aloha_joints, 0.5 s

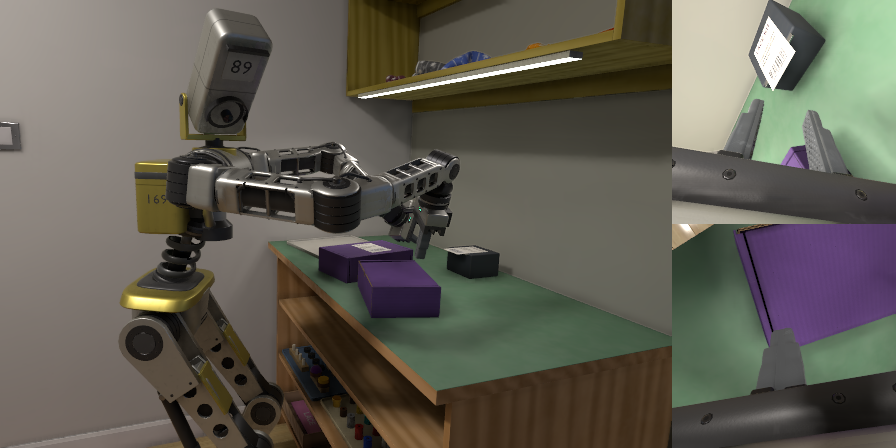R joints 83 22 -70 67 -87 98 -139, 529 -85 154, -12 26 -96, -6 96 27, 0. L joints 99 28 -116 96 38 -87 -148, 598 222 135, 69 51 -51, -34 -40 -85, 40. Torso joints 363. Base. Camera 325 -1144 400, 1 99 -17, 100 0 2
[1.728, 0.495, -2.028, 1.667, 0.671, -1.516, -2.589, 0.36, 1.457, 0.379, -1.222, 1.164, -1.517, 1.707, -2.429, 0.00, 0.363, 0.000, 0.000, 0.000]

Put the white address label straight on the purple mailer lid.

[1.727, 0.498, -2.189, 1.619, 0.414, -1.439, -2.664, 0.36, 1.465, 0.365, -1.229, 1.149, -1.522, 1.717, -2.437, 0.00, 0.363, 0.000, 0.000, 0.000]
